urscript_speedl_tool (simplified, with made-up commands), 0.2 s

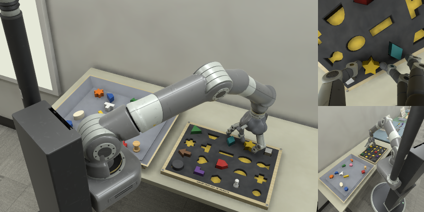R 422 1195 1201, -2 100 3, -52 -4 85, 49, tips 0 -37 176, 30 101 173, 0 35 178, -30 109 170. Base. Camera 2042, 1 64 77, 100 -2 0

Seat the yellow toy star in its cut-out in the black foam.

speedl(in_tool([-0.001, 0.000, 0.007, 0.00, 0.00, 0.00]), a=5)
rq_move(198)
set_thumb([0.000, 0.000, 0.000])
set_index([0.000, 0.000, 0.000])
set_middle([0.000, 0.000, 0.000])
set_ring([0.000, 0.000, 0.000])
set_base([0.000, 0.000, 0.00])
